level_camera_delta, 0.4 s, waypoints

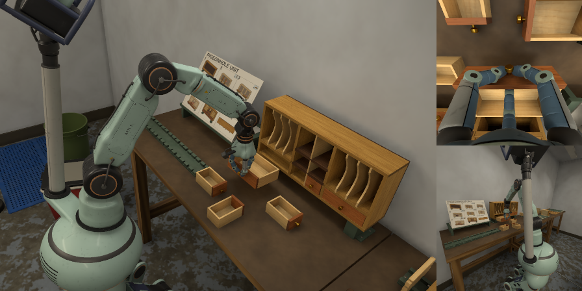R 139 837 1041, 3 100 1, -11 -1 99, 11, tips 0 -13 146, 12 7 146, -12 7 146. Base. Camera 943, 3 57 82, 100 -6 0

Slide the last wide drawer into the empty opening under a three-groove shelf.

R518492511501500500489t500519490i477487484m524486483 B500500500
